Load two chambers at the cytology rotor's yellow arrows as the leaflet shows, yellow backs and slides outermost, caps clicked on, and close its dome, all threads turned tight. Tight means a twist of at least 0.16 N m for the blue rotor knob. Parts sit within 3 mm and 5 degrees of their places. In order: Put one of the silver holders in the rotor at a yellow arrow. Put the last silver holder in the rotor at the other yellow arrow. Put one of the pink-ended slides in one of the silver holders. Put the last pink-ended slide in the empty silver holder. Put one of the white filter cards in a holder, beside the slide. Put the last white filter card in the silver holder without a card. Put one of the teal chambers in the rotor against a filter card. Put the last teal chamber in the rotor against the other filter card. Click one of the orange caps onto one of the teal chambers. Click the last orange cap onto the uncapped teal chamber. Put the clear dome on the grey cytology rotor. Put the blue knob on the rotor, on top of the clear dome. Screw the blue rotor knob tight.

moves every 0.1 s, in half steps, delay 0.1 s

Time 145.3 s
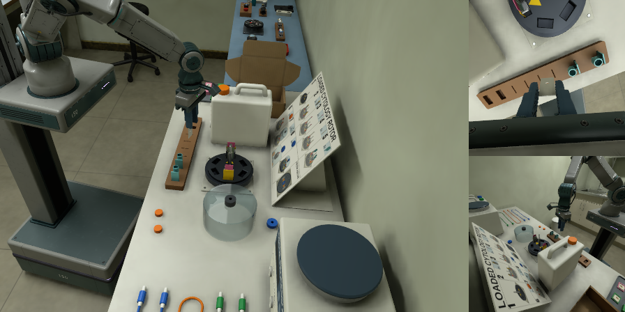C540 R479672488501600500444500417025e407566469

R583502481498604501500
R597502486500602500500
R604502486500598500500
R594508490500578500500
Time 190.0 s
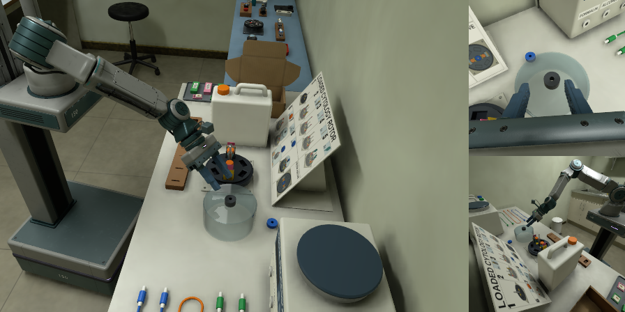C540 R505679428563565458445498416052e396592444

R505508489
hold
hold
R509514492
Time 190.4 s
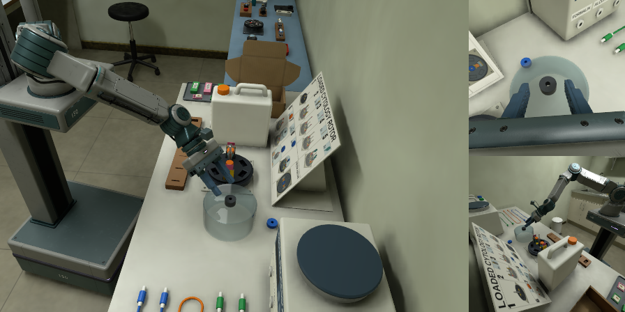C540 R506680427563564456443500418052e396595443

R517526486
R520530487
R517526489
R513522491
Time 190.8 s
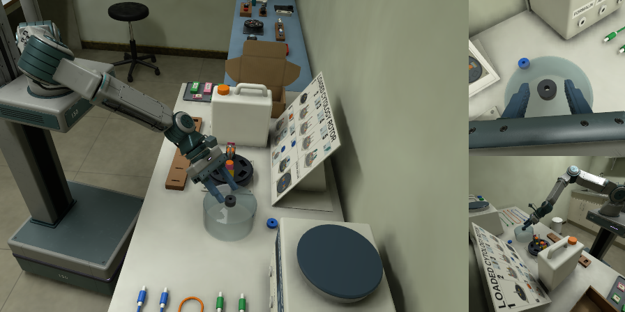C540 R509685424563564456443500418052e399600443

R512520492
hold
R502504499
hold
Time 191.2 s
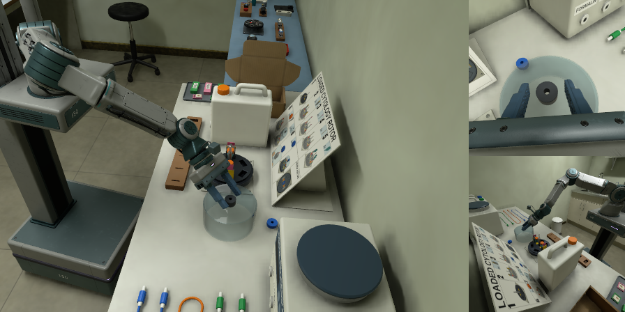C540 R511688423563564456443500418052e401602443

R500500500500500500460
R500500500500500500460
R500500500500500500460
R500500500500500500490
R500500500500500500490
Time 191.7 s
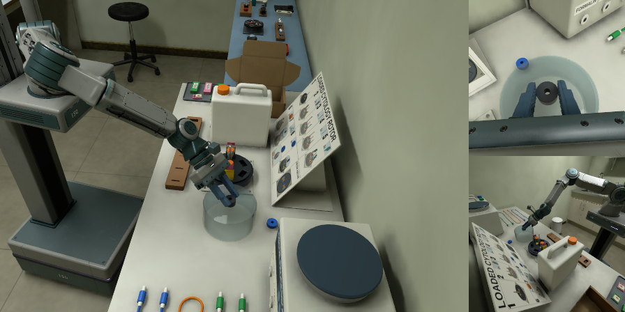C540 R511688423563564456443500418031e401602443

R500500500500500500490
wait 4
R499474503
R499446506500498500500
R501416519499496498500
R499400534499492498500
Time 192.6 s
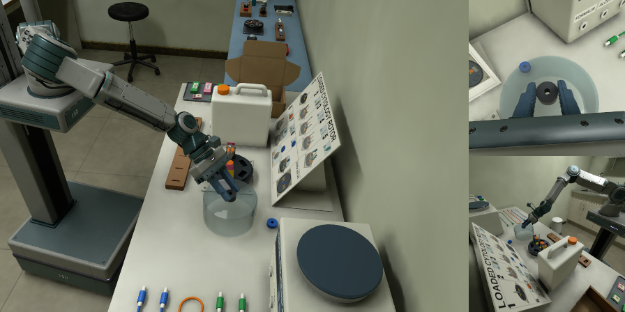C540 R511679424564564457444500417031e399595445

R501390548500488500500
R499388556500486500500e476410533
R499400570500484500500e476422533
R498420588500480500500
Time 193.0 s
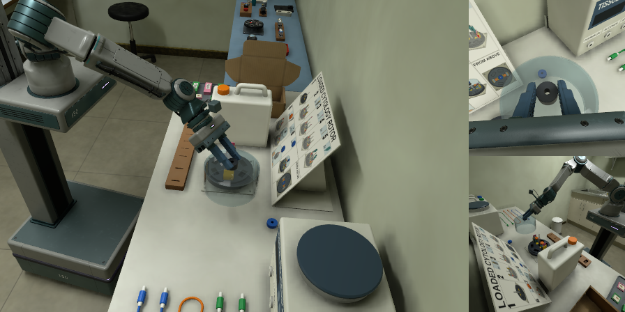C540 R511656436568564463452500412031e395576451

R498450605500480500500
R497476618499482498500
R497498622499484498500
R496512616500486500500
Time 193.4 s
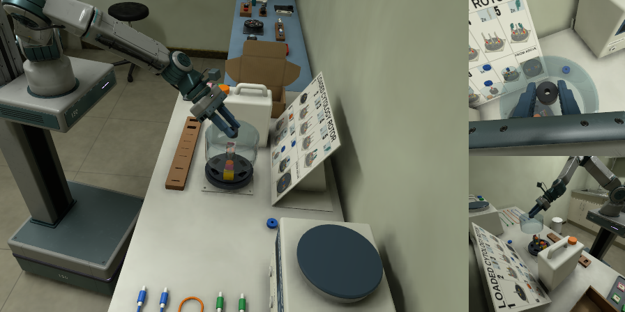C540 R510650460572563472465499406031e395569457

R496534584e526524495
R497556550500496500500
R498572518
R499574506
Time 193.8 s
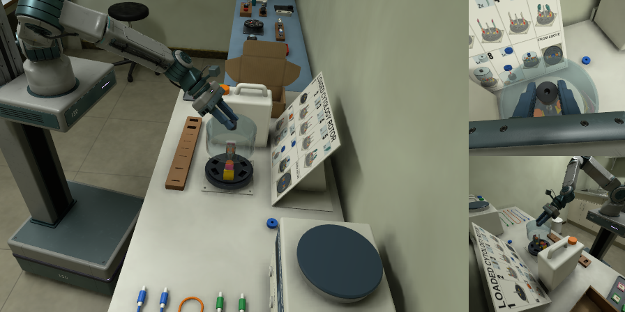C540 R510661472573563475468499405031e400577454

R498566501
R499552498
R499530498
hold
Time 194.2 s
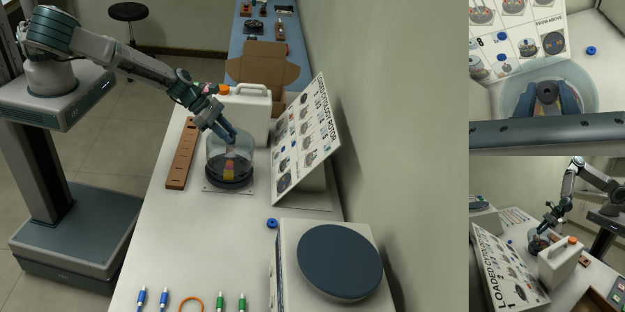C540 R510672472573563475469499405031e404586451

hold
hold
R500500500
R503504501
R503508501503500501500
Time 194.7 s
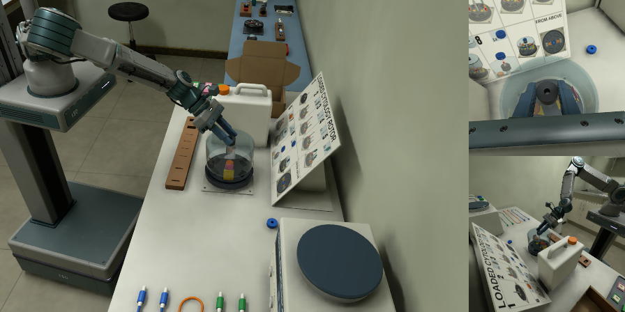C540 R510672472573563475469499405031e404586451

R503510501
R500510500500500500500
R500510500
R500510500
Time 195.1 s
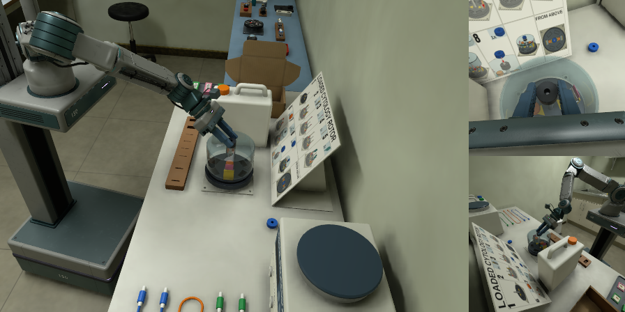C540 R510675472573564476469500405031e405588451

R500510500
R498510501
R498512501
R500510500
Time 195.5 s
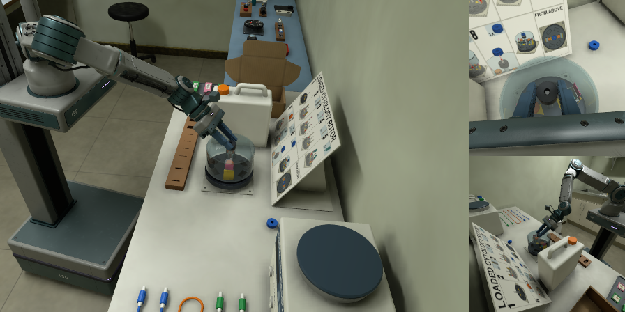C540 R510678472573564476469500405031e405590450

R500510500
R500510500
R498510501
R498510501
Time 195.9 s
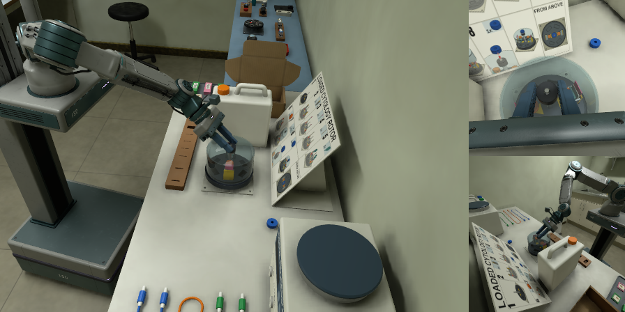C540 R510680472573564476469500405031e406592450

hold
R500498500
hold
hold
